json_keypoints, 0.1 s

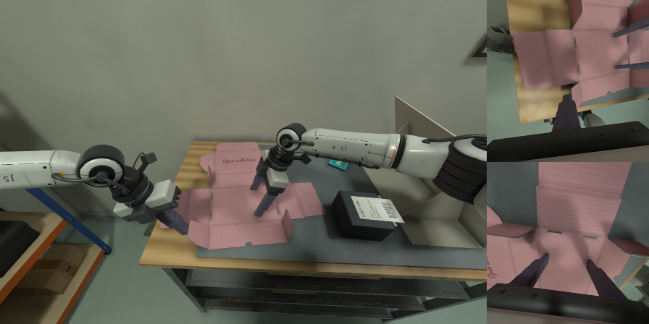R 511 -44 27, -2 29 -96, -100 -9 0, 95. L 388 162 62, 3 -34 -94, 8 -94 34, 0. Base. Head 0 42. Camera 151 0 520, 74 0 -67, 0 -100 0
{"right": {"points": [514.0, -79.6, 141.2, 568.1, -39.3, 26.6, 453.9, -49.1, 26.5]}, "left": {"points": [384.8, 202.5, 174.5, 388.9, 152.7, 64.9, 387.3, 171.5, 58.2]}, "base": [0.0, 0.0, 0.000], "head": [-0.001, 0.734]}

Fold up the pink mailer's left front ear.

{"right": {"points": [513.3, -80.2, 125.4, 567.4, -40.2, 10.5, 452.6, -50.3, 10.7]}, "left": {"points": [388.4, 181.5, 181.5, 392.1, 131.2, 72.1, 390.6, 150.0, 65.3]}, "base": [0.0, 0.2, 0.001]}
